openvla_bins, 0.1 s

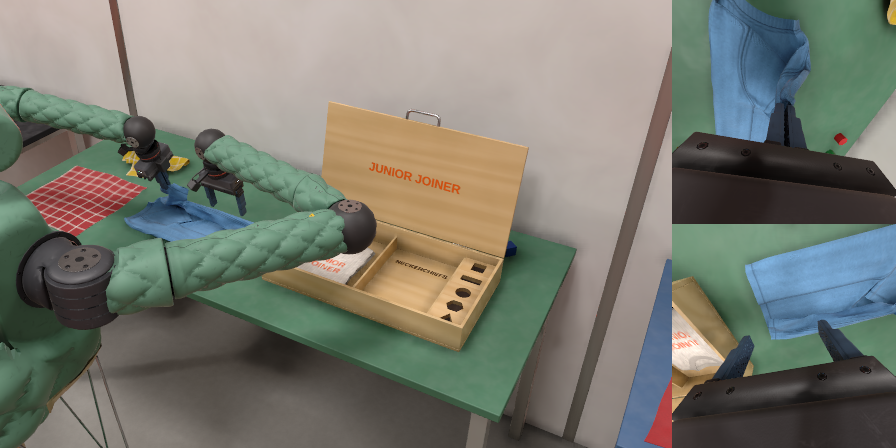R -301 -50 1908, 9 73 68, -87 -27 40, 90. L -507 -119 2038, 16 64 75, 46 -72 52, 3. Base. Camera 1172, 0 -83 -56

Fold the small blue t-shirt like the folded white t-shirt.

128 128 128 128 128 128 209 124 137 127 133 129 125 9 128 128 128
